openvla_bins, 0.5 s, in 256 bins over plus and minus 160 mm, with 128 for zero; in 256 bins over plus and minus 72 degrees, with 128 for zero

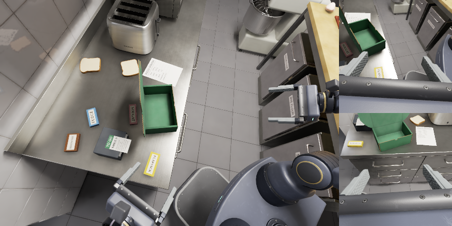R 372 -31 576, -82 1 58, 23 -91 34, 110. L -43 183 439, 44 -41 80, 84 49 -21, 110. Base. Camera 783, 7 -41 -91

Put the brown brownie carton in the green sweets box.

128 128 128 128 128 128 255 128 128 128 128 128 128 255 140 182 115
